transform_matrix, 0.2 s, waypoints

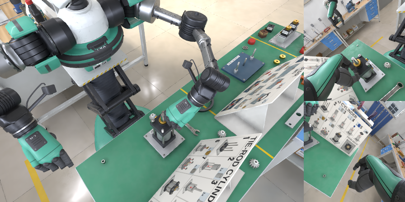R 416 -320 214, -2 0 -100, 100 8 -2, 21, tips 15 21 124, 15 72 125, 6 43 74, -10 40 66, -21 39 59. L 518 26 152, -13 2 -99, 21 98 -1, 1, tips 17 -35 125, 16 -57 125, 7 -45 63, -10 -42 56, -22 -42 51. Base. Camera 756 -223 733, -49 34 -80, 65 76 -8
right matrix: -0.081 0.997 -0.018 0.416 0.997 0.081 0.000 -0.320 0.001 -0.018 -1.000 0.214; gripper: 0.021; thumb: 0.015 0.021 0.124; index: 0.015 0.072 0.125; middle: 0.006 0.043 0.074; ring: -0.010 0.040 0.066; little: -0.021 0.039 0.059
left matrix: -0.969 0.208 -0.130 0.518 0.207 0.978 0.022 0.026 0.132 -0.005 -0.991 0.152; gripper: 0.001; thumb: 0.017 -0.035 0.125; index: 0.016 -0.057 0.125; middle: 0.007 -0.045 0.063; ring: -0.010 -0.042 0.056; little: -0.022 -0.042 0.051
base: 0.000 0.000 0.000

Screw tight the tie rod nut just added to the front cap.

right matrix: -0.081 0.997 -0.019 0.415 0.997 0.081 0.001 -0.320 0.002 -0.019 -1.000 0.214
left matrix: -0.966 0.225 -0.127 0.518 0.224 0.974 0.024 0.025 0.130 -0.005 -0.992 0.153; gripper: 0.000; thumb: 0.016 -0.051 0.119; index: 0.019 -0.043 0.120; ring: -0.010 -0.041 0.057
